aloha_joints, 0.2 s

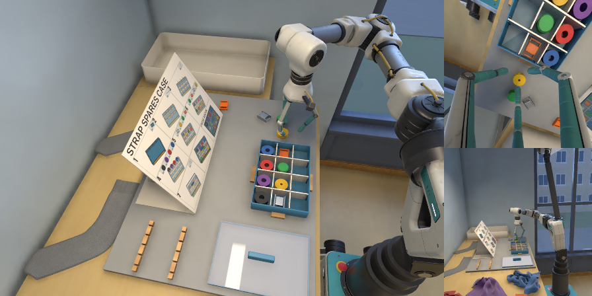R joints 99 84 -72 126 -81 103 -132, 380 -323 87, 0 0 -100, 100 -9 0, 51, tips 0 -32 200, 27 16 200, -27 16 200. Torso joints 202. Base. Camera 464 353 816, 14 -60 -79, -98 -18 -3
[1.727, 1.462, -1.252, 2.200, -1.409, 1.798, -2.296, 0.29, 0.000, -0.032, 0.200, 0.027, 0.016, 0.200, -0.027, 0.016, 0.200, 0.202, 0.000, 0.000, 0.000]

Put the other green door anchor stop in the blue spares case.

[1.696, 1.575, -1.249, 2.106, -1.445, 1.794, -2.451, 0.29, 0.000, -0.033, 0.200, 0.028, 0.016, 0.200, -0.028, 0.016, 0.199, 0.202, 0.000, 0.000, 0.000]
